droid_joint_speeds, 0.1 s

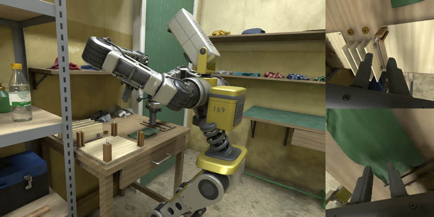R joints 104 17 -106 112 -81 74 26, 341 -9 870, 0 0 -100, 92 -40 0, 24. L joints 126 45 -101 126 -82 91 -37, 384 166 1019, 34 13 -93, -86 44 -26, 24. Torso joints 332. Base. Camera -298 791 1182, 57 -79 -22, -80 -59 6

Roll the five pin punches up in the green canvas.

[0.02, 0.07, -0.01, 0.07, 0.00, -0.01, 0.22, 0.78, -0.04, 0.03, -0.06, -0.03, 0.24, -0.17, 0.55, 0.78, 0.002, 0.000, 0.000, 0.00]
